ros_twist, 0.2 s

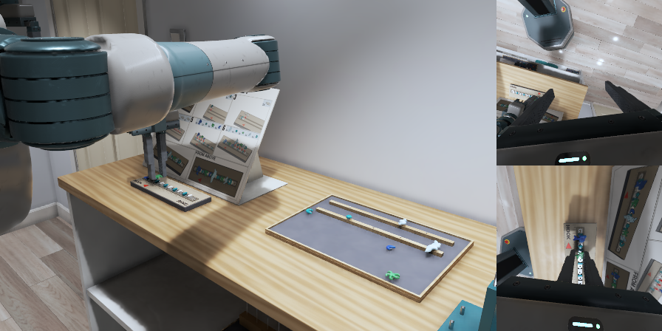R 620 -3 48, 0 0 -100, 84 -55 0, 20. L 503 286 302, 0 0 -100, 0 100 0, 128. Base. Camera -302 -592 456, 88 32 -34, 34 -94 -1

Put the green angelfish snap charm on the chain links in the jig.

right_twist: {linear: {x: -0.001, y: 0.004, z: -0.017}, angular: {x: 0.00, y: 0.00, z: 0.00}}
right_gripper: {position: 0.000}
left_twist: {linear: {x: 0.000, y: 0.000, z: 0.000}, angular: {x: 0.00, y: 0.00, z: 0.00}}
left_gripper: {position: 0.128}
cmd_vel: {linear: {x: 0.000, y: 0.000}, angular: {z: 0.00}}
